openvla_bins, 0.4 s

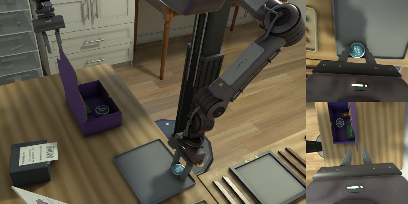R -380 -205 1156, 15 93 35, -87 29 -39, 31. L 89 228 1009, -26 82 51, -49 -57 66, 47. Base. Camera 1623, 7 -78 -63

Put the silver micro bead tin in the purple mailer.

128 128 128 128 128 128 73 130 107 111 128 128 128 102 128 128 128
